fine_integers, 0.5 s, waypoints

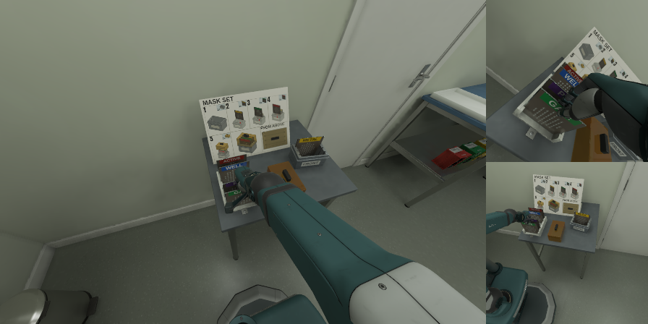R 59 522 133, 0 8 -100, 4 100 8, 0, tips 15 39 126, 24 53 127, 7 53 127. Base. Head 71 50. Camera -35 246 626, 21 61 -77, 95 -33 0
5889,52205,13275,-557,-31332,-1238,0,1468,3903,12558,2410,5346,12653,681,5326,12652,0,0,0,12376,8723

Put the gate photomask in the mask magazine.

5890,52255,17623,-564,-31338,-1231,0,1677,5491,11950,2257,4488,12321,621,4641,12299,-18,0,-3,12366,8722
